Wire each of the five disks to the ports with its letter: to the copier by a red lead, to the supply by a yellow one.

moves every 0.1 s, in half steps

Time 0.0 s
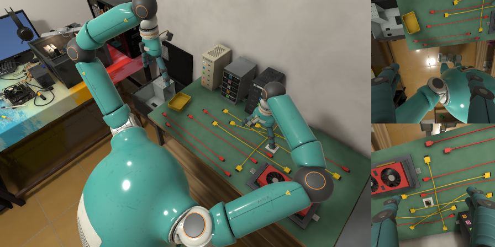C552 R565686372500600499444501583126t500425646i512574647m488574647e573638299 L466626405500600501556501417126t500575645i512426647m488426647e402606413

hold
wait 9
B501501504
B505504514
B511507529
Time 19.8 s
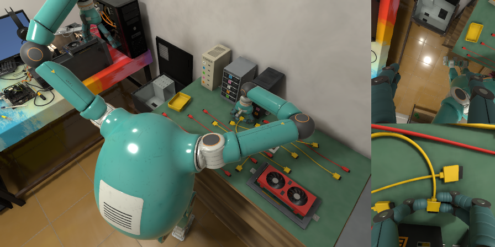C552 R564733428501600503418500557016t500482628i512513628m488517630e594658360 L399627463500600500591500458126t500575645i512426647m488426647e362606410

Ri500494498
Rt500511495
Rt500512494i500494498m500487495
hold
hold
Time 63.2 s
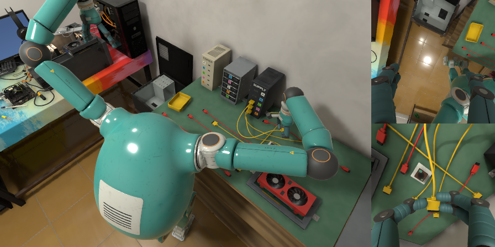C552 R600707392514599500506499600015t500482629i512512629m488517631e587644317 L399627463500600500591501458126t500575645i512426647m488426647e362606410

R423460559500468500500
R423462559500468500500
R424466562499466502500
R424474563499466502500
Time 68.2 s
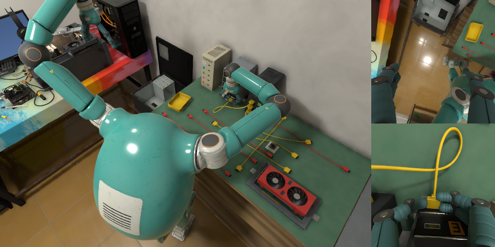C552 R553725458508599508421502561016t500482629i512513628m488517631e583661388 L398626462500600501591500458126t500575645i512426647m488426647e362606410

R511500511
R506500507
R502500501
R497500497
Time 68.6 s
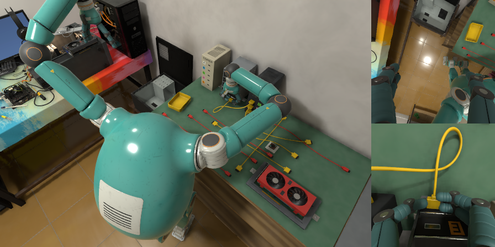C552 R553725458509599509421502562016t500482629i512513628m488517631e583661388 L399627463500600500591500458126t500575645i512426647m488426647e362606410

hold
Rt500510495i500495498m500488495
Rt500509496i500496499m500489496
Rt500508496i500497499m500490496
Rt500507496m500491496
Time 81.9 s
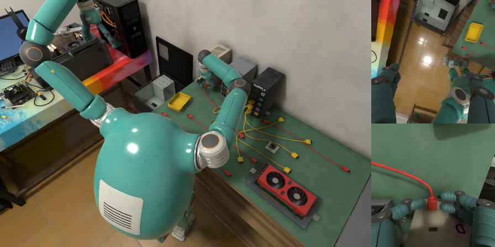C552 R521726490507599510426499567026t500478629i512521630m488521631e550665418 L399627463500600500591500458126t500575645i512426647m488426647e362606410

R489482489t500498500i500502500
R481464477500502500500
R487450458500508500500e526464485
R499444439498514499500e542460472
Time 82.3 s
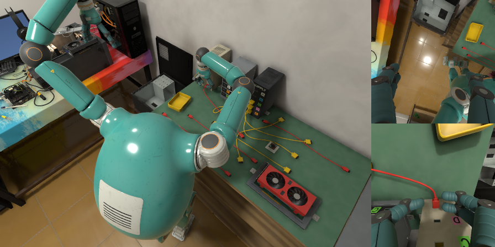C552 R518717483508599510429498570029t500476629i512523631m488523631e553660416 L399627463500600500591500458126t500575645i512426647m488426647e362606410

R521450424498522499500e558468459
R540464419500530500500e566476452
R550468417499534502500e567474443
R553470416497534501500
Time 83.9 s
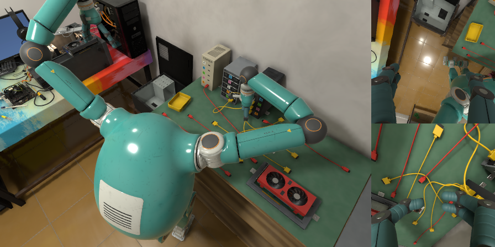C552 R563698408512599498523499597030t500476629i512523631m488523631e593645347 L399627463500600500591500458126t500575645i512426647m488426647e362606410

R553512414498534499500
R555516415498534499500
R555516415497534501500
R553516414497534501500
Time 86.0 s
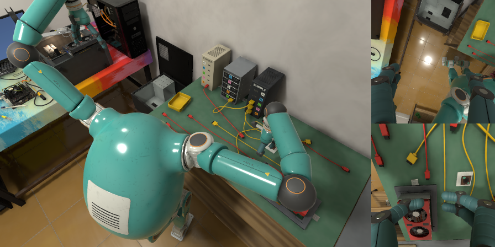C552 R574706365508599491570500571030t500476629i512523631m488523631e562643296 L386627463500600500591500458126t500575645i512426647m488426647e350606410

B492518501
B496509501
hold
hold
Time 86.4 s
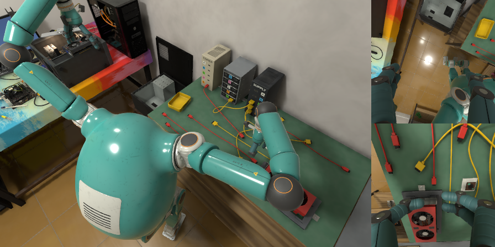C552 R568705365509599491570500571030t500476629i512523631m488523631e556643296 L380627463500600500591500458126t500575645i512426647m488426647e344606410

hold
hold
hold
hold
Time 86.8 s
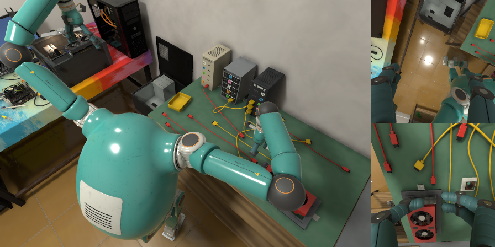C552 R569706365508599491570500571030t500476629i512523631m488523631e557643296 L381627463500600500591500458126t500575645i512426647m488426647e344606410

hold
R506512511t500502500m500499500
R509526519t500504499i500497499m500497499
R504546506t500501500i500499500m500499500
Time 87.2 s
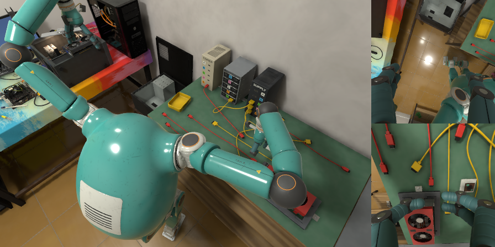C552 R570709367508599491570501571027t500478629i512522630m488522631e559643298 L381627463500600500591500458126t500575645i512426647m488426647e344606410

R498562488t500504499i500497499m500497499
R496564488t500507497i500495498m500495498
R498558495t500499500i500500501m500500501
R498544499t500497502i500501501m500501501
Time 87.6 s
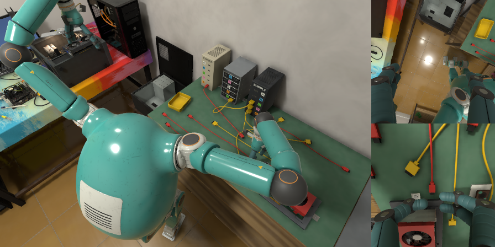C552 R570722365508599491570501571019t500482627i512519629m488519629e559641299 L381627463500600500591500458126t500575645i512426647m488426647e344606410

R500530500e507506505
R500514500t500498501
Rm500501500
R500500500
hold
R498502499
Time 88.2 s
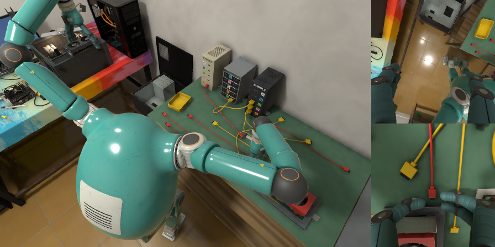C552 R570726365508599491570500571025t500478629i512520630m488521631e560642300 L381627463500600500591500458126t500575645i512426647m488426647e344606410

R494512504501504498500
R489524506501508498500
R491528505
R497526503
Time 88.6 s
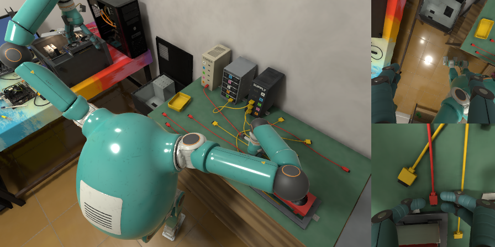C552 R568730366509599491573500569026t500478629i512520630m488521631e562642303 L381627463500600500591500458126t500575645i512426647m488426647e344606410

R500520500
R500514500
Ri500501501
R498506499
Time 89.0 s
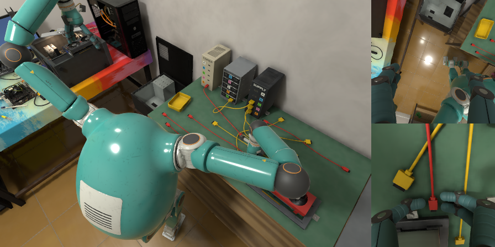C552 R568733366509599492573499569025t500478629i512520629m488521631e562642304 L381627463500600500591500458126t500575645i512426647m488426647e344606410

Rt500508501i500493502m500491500
Rt500502500i500500501m500498499
Rt500506497i500496499m500495497
Rt500510494i500492497m500492495
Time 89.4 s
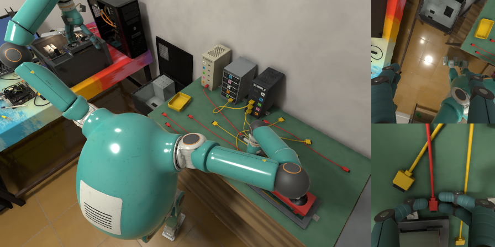C552 R568733366509599492573499569016t500483627i512517628m488516629e562642304 L381627463500600500591500458126t500575645i512426647m488426647e344606410

Rt500511494i500491497m500491496
Rt500508497
R501502498t500508497i500494499m500492498
Rm500491497
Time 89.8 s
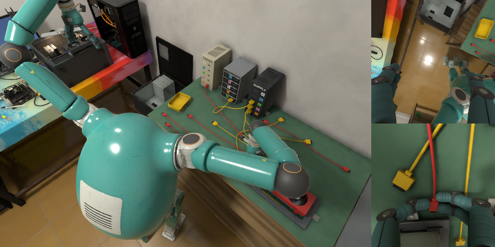C552 R568733366509599492573499569010t500487627i512512627m488515629e563642304 L381627463500600500591500458126t500575645i512426647m488426647e344606410

Rt500509496i500494499
Rt500510495i500493498m500490496
hold
hold
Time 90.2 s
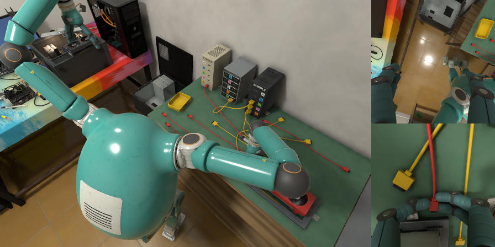C552 R568733366509599492573499569009t500487628i512512628m488515629e563642304 L381627463500600500591500458126t500575645i512426647m488426647e344606410

hold
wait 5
R501498498
R498492499500500500500
R500474500t500509495i500494498m500490496
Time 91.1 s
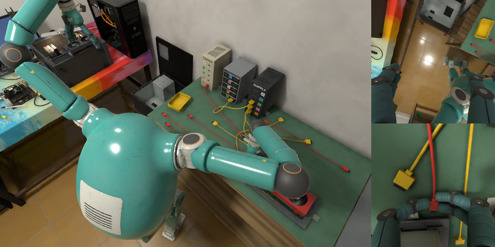C552 R568732366509599492573499569009t500487628i512512628m488514630e562642304 L381627463500600500591500458126t500575645i512426647m488426647e344606410

R500456500t500507497i500496499m500492498
R499432508500498500500m500492497e490506483
R497414523500494500500t500508496i500495498
R495428554500482500500t500509495i500494497m500491496
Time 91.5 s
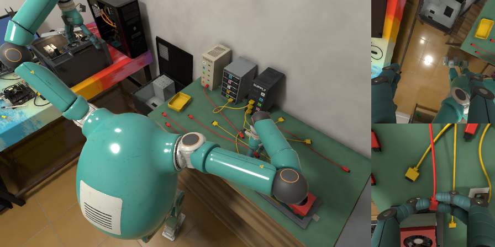C552 R568718369509599492571499570009t500487629i512512629m488514630e560643301 L381627463500600500591500458126t500575645i512426647m488426647e344606410

R489452584498468499500t500510495i500493497m500490496
R477466597498458499500t500511493i500492496m500489494
R464470596498452499500t500512493m500488494
R459470593500450500500t500509495i500494497m500491496
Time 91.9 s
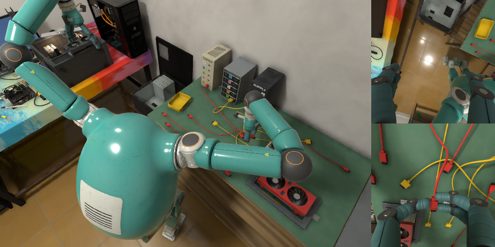C552 R563709388512599494547499588008t500487629i512511629m488514631e570644319 L381627463500600500591501458126t500575645i512426647m488426647e344606410

R459470593500448500500t500508495
R459470593498446499500
R457472593498448499500
R457474593501448498500e504498599
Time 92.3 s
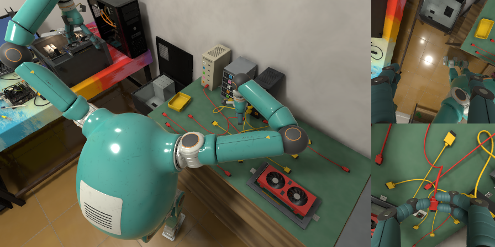C552 R553703409513599498509501600009t500487629i512511629m488514631e575646342 L381627463500600500591501458126t500575645i512426647m488426647e344606410

R457480593501446498500e497494596
R456490594501446498500
R457504597500446500500
R458516595500446500500
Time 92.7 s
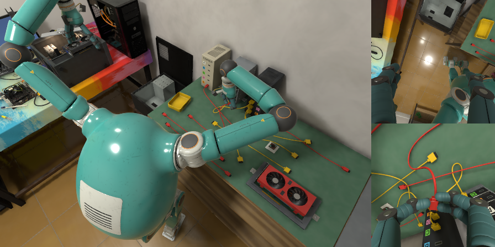C552 R544700430514599504468501595009t500487629i512511629m488514631e573646364 L381627463500600501591501458126t500575645i512426647m488426647e344606410

R459524593501446498500
R460534590503448499500t500510494m500490495
R462544586503452499500t500511494i500492497m500489495
R472562573501460498500t500512493i500491496m500488494e475528561
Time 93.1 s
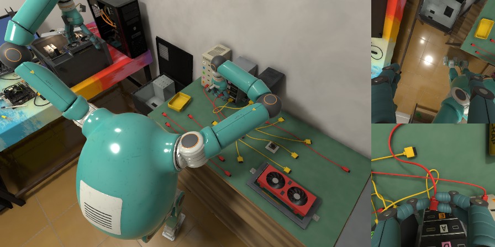C552 R535708451512599509434501575009t500487629i512511630m488514631e568652382 L381627463500600500591501458126t500575645i512426647m488426647e344606410

R482578558501470498500e481534544
R502578542502484501500e488534530
R519564532502494501500e496534514
R528536527e495518511
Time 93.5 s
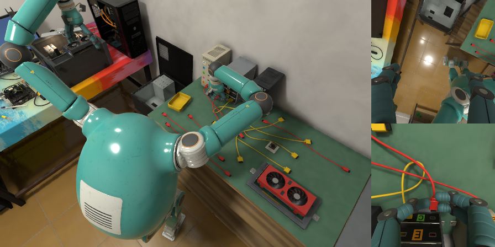C552 R534723461510599511423501564008t500487629i512511630m488514631e565659390 L381626463500600501591501458126t500575645i512426647m488426647e344606410

R524518521t500511493i500493496e498514506
R514500514t500509495i500494497m500490496e499504502
Re499502502
R502498501
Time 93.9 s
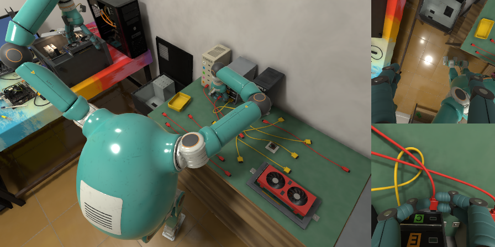C552 R538726464510599511423501564008t500487629i512511630m488514631e564661391 L381627463500600500591500458126t500575645i512426647m488426647e344606410

hold
hold
hold
hold
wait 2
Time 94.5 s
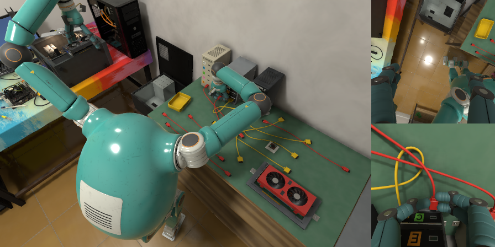C552 R538726464510599511423501564008t500487629i512511630m488514631e564660391 L381627463500600500591500458126t500575645i512426647m488426647e344606410

R494500493501500498500
R489500489
R498498499500500494500
R510496513501500492500
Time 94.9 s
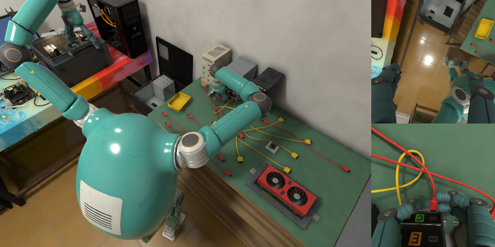C552 R537725464514598512423503564008t500487629i512511630m488514631e564660391 L381627463500600500591500458126t500575645i512426647m488426647e344606410

R513498516500500494500
R512500514
R511500511
R510500508
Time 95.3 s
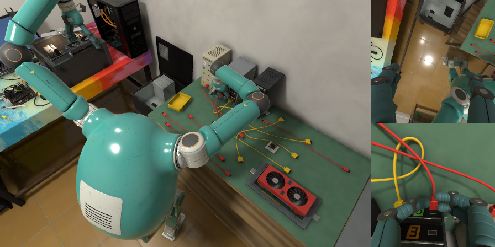C552 R540725466516598512423505564008t500487629i512511630m488514631e563660393 L381627463500600500591500458126t500575645i512426647m488426647e344606410

R508500508
R508500508
R508500508
R508498508
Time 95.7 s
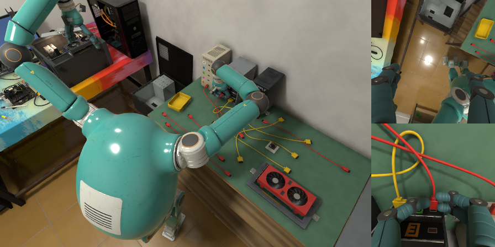C552 R541725468515598511423505564008t500487629i512511630m488514631e562660393 L381627463500600500591500458126t500575645i512426647m488426647e344606410

Rt500511494m500490495
R506500507503500499500t500512493i500492496m500489494
Rm500488494
hold
hold
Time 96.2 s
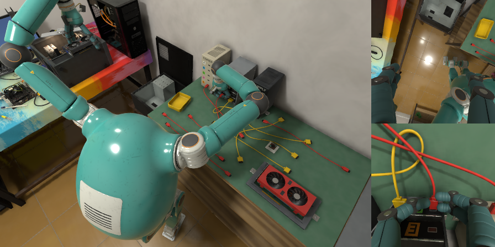C552 R541725468516598512423504564008t500487630i512511630m488514631e562661393 L381626463500600501591500458126t500575645i512426647m488426647e344606410

R510500508
R514500512
R517500516
R517500516
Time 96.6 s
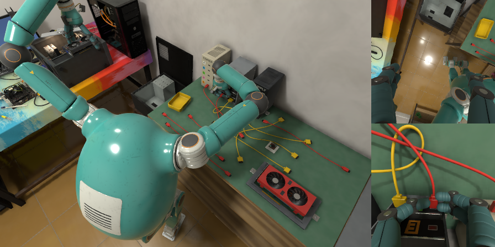C552 R542725469516598512423504564009t500487630i512511630m488514631e562661393 L380626463500600501591500458126t500575645i512426647m488426647e344606410

R516502518
R515502515
R515500515
Rt500513492i500491495m500488494
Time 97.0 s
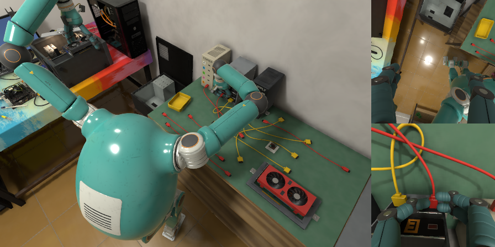C552 R543725469515598512423504564009t500487630i512511630m488513631e562661394 L380626462500600501591500458126t500575645i512426647m488426647e344606410

R511500511
R506500507
R502500501
R497500497
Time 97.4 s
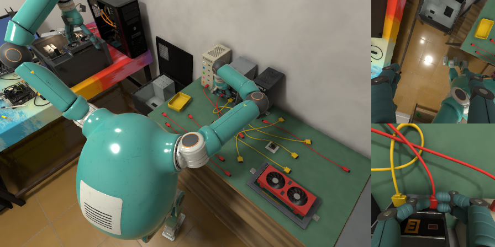C552 R542725469516598513423504564009t500487630i512511630m488514631e562661393 L381627463500600500591500458126t500575645i512426647m488426647e344606410

hold
Rt500511493i500492496m500489494
Rt500509495i500494497m500491496
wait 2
Rt500505496i500498498m500495496
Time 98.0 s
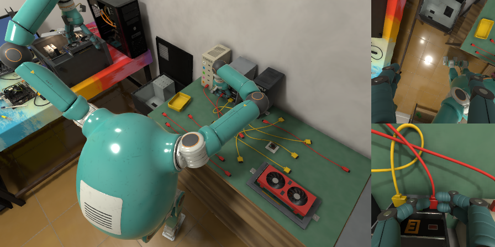C552 R542725469516598513423504564009t500487630i512511630m488514631e563661393 L381627463500600500591500458126t500575645i512426647m488426647e344606410

Rt500497499i500505500m500502498
Rt500492501i500509500m500507499
R498500499t500491501i500509501m500507500
Rm500506501
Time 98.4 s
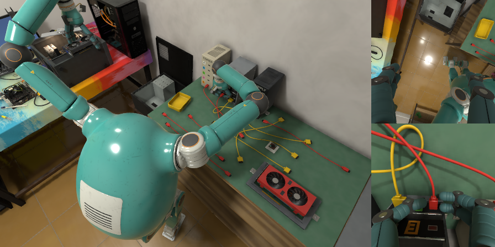C552 R542725469516598512423504564023t500479630i512520630m488519630e562661393 L381627463500600500591500458126t500575645i512426647m488426647e344606410

R500500500t500497499m500503500
Ri500501500m500501500
R499498497
R491484490
